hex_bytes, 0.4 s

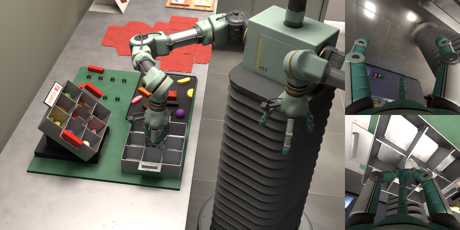R -12 1160 1418, -4 100 -1, 11 1 99, 0, tips 0 -10 146, 6 4 143, -6 4 143. L 379 949 1219, 0 100 0, -76 0 65, 142, tips 0 82 147, 71 -41 147, -71 -41 147. Base. Camera 1259, 3 59 81, 100 -4 0

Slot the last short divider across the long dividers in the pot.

800800800800800800B5E80073382A8C186F83A72F872846800800800800800800000800800800800800800800800800800800800
